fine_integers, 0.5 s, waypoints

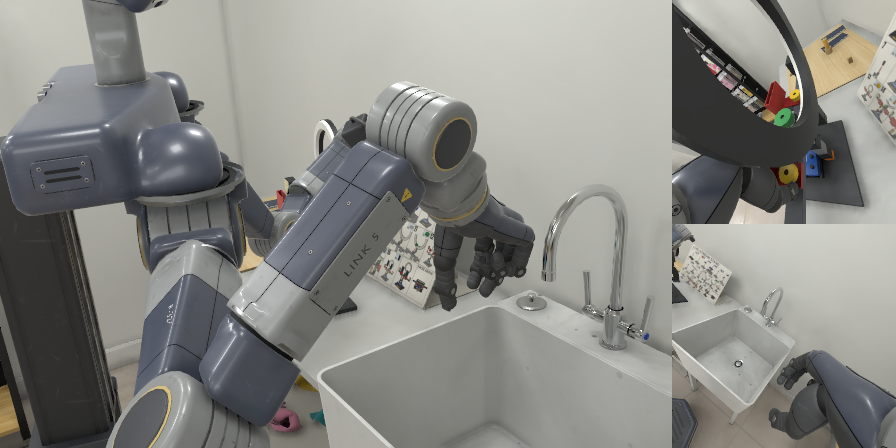R 348 -330 494, -7 16 -98, 91 42 0, 35, tips 15 22 124, 23 71 126, 7 72 126, -10 41 66, -21 39 60. L 413 588 243, -4 -3 -100, 54 -84 0, 26, tips 15 -25 124, 24 -66 125, 7 -66 125, -10 -40 66, -22 -39 60. Base. Camera 61 -929 828, 23 91 -36, 96 -27 -8
34794,-32986,49423,-16109,-25228,-1434,3458,1496,2202,12419,2338,7145,12558,661,7174,12570,-985,4052,6617,-2150,3893,5957,41276,58771,24284,29999,8795,-696,2558,1481,-2540,12446,2392,-6613,12502,651,-6583,12541,-996,-4025,6602,-2167,-3937,5986,0,0,0

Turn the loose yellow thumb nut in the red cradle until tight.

34782,-33024,49416,-16108,-25229,-1431,3486,1477,2155,12417,2335,7139,12559,659,7180,12567,-989,4062,6549,-2129,3889,5962,41243,58655,24316,31196,-3823,-803,766,1582,-4040,12046,2321,-6103,12400,646,-5917,12292,-993,-4024,6147,-2014,-3940,5543,11,-15,-1
